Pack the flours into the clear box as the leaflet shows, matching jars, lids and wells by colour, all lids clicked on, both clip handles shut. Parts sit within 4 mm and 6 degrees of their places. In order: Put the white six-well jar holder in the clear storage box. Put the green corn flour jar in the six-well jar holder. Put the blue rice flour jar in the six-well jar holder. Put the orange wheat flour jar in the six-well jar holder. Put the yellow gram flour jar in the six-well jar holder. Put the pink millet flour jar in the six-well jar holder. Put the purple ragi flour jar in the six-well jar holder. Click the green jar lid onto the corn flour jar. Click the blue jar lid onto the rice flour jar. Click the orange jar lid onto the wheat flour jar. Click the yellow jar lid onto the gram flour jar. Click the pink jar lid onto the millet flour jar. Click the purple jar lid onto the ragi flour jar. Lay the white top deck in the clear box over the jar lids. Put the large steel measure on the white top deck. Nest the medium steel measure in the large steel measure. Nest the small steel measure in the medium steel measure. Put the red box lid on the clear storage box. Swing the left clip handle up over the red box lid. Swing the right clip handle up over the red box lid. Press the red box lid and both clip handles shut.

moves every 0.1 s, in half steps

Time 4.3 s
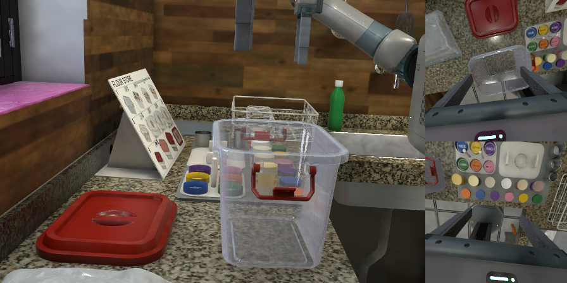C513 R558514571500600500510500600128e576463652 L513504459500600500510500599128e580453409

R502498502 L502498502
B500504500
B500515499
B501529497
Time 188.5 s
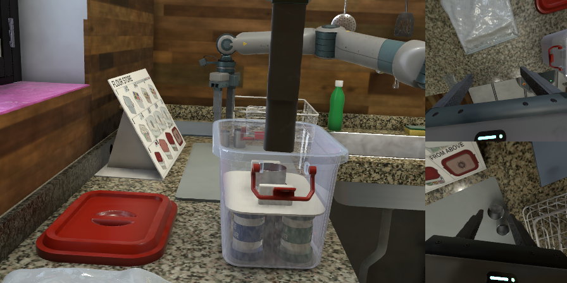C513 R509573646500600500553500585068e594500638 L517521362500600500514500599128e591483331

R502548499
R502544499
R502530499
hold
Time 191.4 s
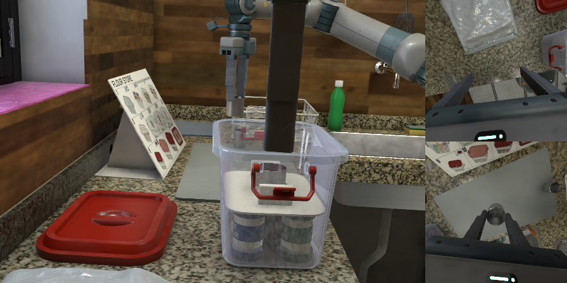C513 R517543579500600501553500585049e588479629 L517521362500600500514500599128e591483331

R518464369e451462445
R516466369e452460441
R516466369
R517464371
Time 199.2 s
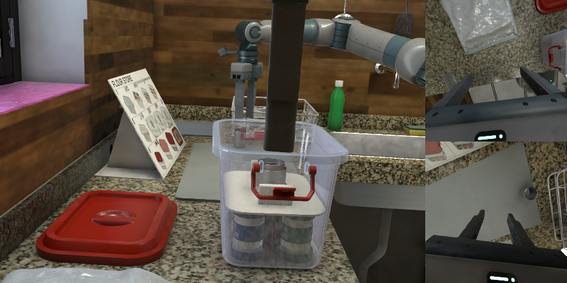C513 R525563617500600499553501585061e607493643 L517521362500600500514500599128e591483331

R499534630
R499532625
R501526606
R500520580
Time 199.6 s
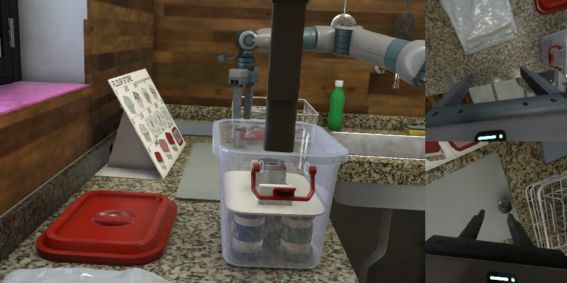C513 R525569637500600499553501585061e610498645 L517521362500600500514500599128e591483331

R501510546
hold
R501498504
hold
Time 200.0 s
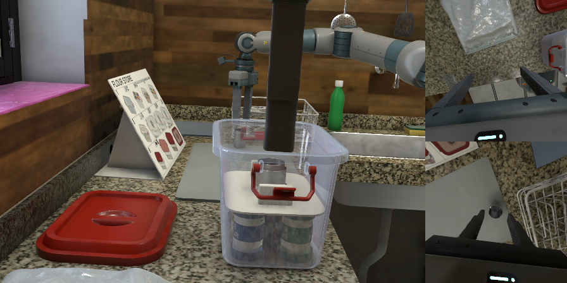C513 R525571645500600500553500585061e610499645 L517521362500600500514500599128e591483331

hold
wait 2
R501498497
hold
R499498498
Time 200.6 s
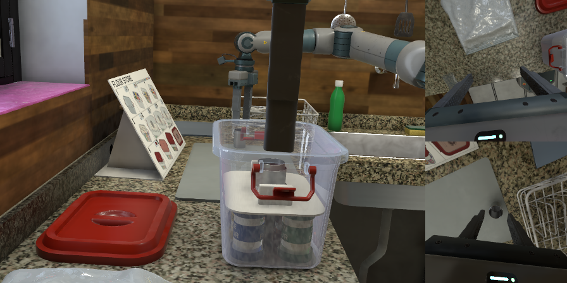C513 R525571645500600500553500585061e610499645 L517521362500600500514500599128e591483331

hold
hold
hold
R504518499500500500497
R504538499e493504498
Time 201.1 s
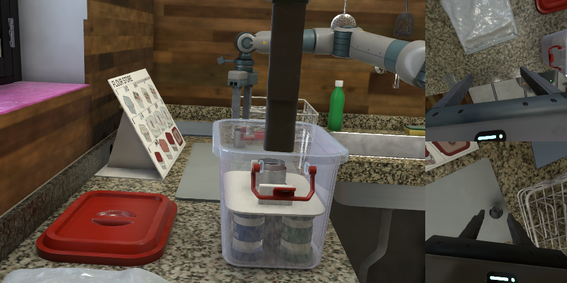C513 R524572645500600500553500585060e610499645 L517521362500600500514500599128e591483331

R502550499e493508498
R500544500e491514499
R502528499e491512499
hold
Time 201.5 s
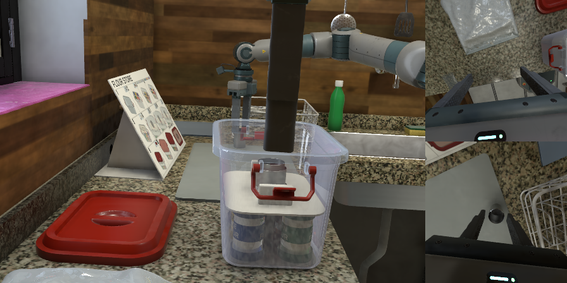C513 R525580645500600500553500585058e609501645 L517521362500600500514500599128e591483331

R502502499
hold
hold
R503498501500500500460
R503498501500500500460
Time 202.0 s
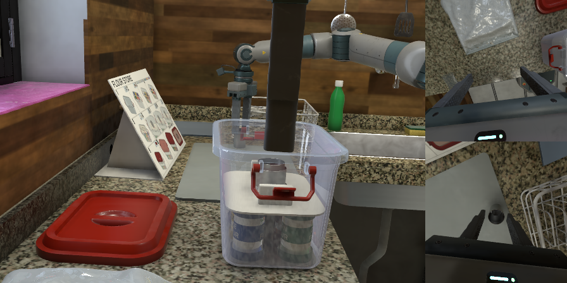C513 R525580645500600500553500585058e609501645 L517521362500600500514500599128e591483331

R502498499500500500460
R502498499500500500490
R502484495500500500490
R502462487500500500490
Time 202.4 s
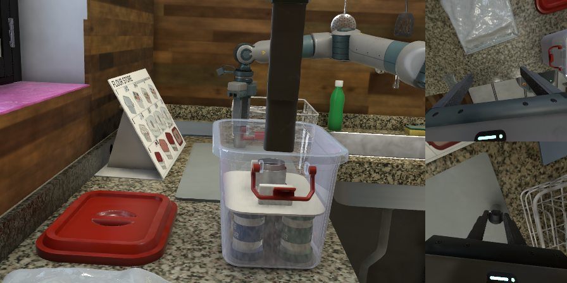C513 R525580645500600500553500585041e609501645 L517521362500600500514500599128e591483331

R501444461
R504438427
R505442399
R506446384e483470489
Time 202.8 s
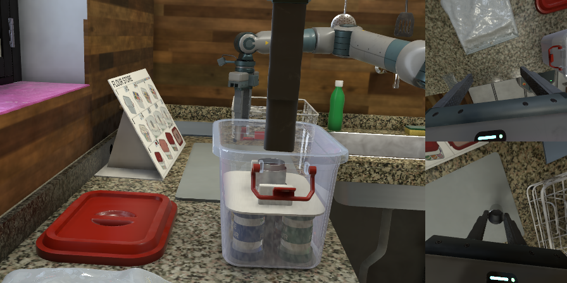C513 R525570634500600501553500585041e610498645 L517521362500600500514500599128e591483331

R505450380e478464485
R504452378
R507454379
R507454379
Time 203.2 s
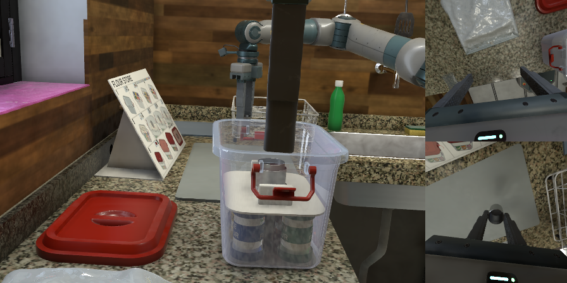C513 R525563615500600501553499585041e605491642 L517521362500600500514500599128e591483331

R505452380
R505454380e455460467
R505454380e451456462
R507452379e449454456
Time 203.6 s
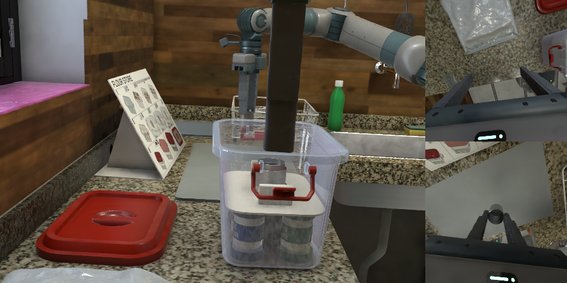C513 R526553591500600501553500585041e598485637 L517521362500600500514500599128e591483331

R507452379e447456453
R507454379e446456449
R505454380e444454443
R505454382e445454439
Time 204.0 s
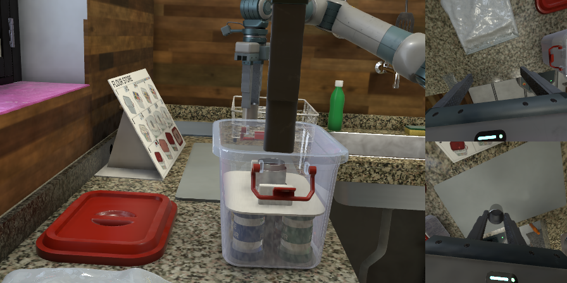C513 R526545569500600501553500585041e588476627 L517521362500600500514500599128e591483331

R505454382e445454432
R505452382e447454427
R505452380e448454423
R505452380e448456417
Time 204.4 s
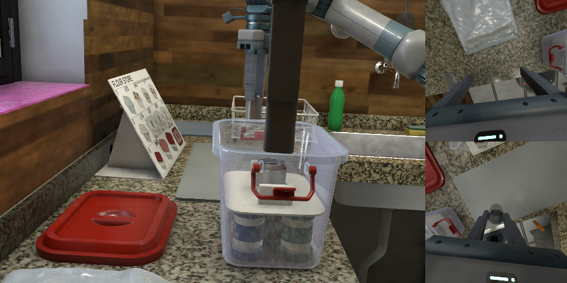C513 R527537547500600501553499585041e579467615 L517521362500600500514500599128e591483331

R507452381e451458415
R507454381e456458411
R505456382e459460406
R505462380e459464402
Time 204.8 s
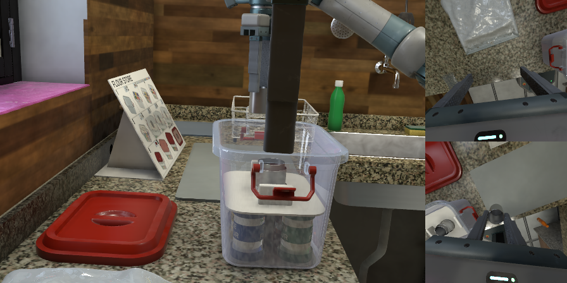C513 R527529525500600501553499585041e571459599 L517521362500600500514500599128e591483331

R506468377e461470399
R505478375e461476395
R507488375e462482392
R505494373e466488389
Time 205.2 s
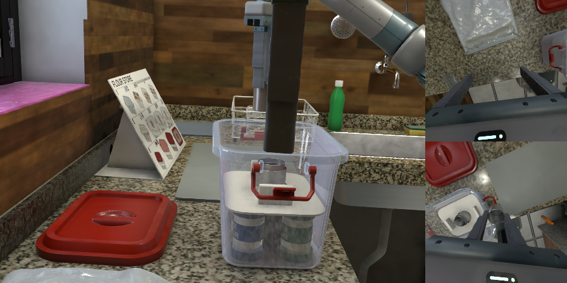C513 R528525503501600501553499585041e564454580 L517521362500600500514500599128e591483331

R506498373
R506498373
R507498375
R505498375e484500381
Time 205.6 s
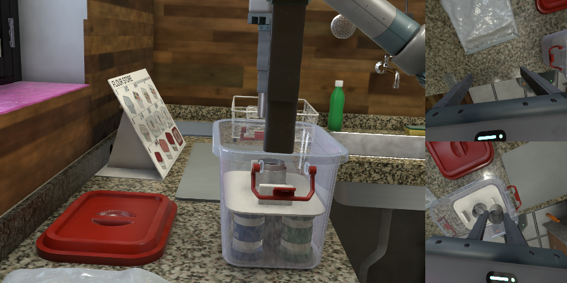C513 R528524480501600501553499585041e559453559 L517521362500600500514500599128e591483331

R506498390
R505498411
R505498441
hold
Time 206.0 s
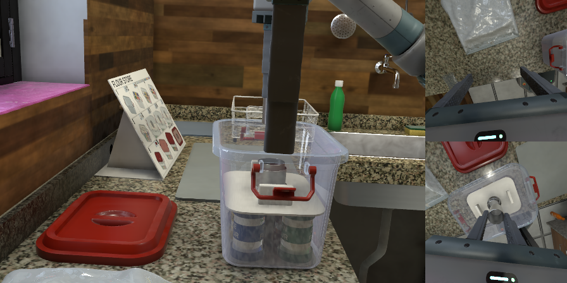C513 R529525462501600501553499585041e558453543 L517521362500600500514500599128e591483331

R502498493
hold
hold
hold
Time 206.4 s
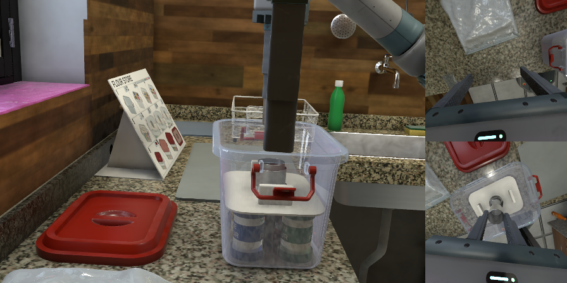C513 R529525461500600500553500585041e558453542 L517521362500600500514500599128e591483331

hold
hold
R504498505
hold
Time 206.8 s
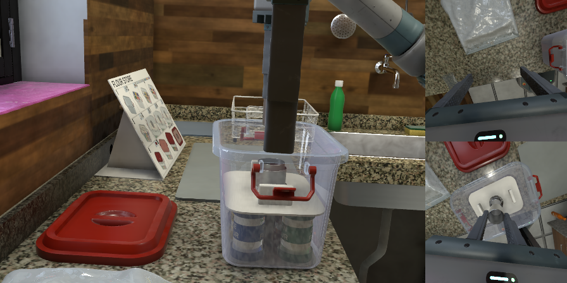C513 R529525461500600500553500585041e558453542 L517521362500600500514500599128e591483331

hold
hold
hold
R503522503
R504548501
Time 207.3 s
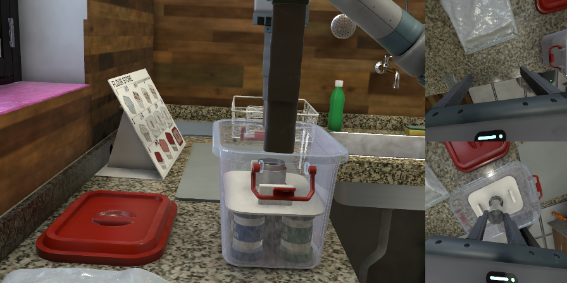C513 R529527461500600500553500585041e557453542 L517521362500600500514500599128e591483331

R504572501
R504580501
R503568501e483528495
R503548503
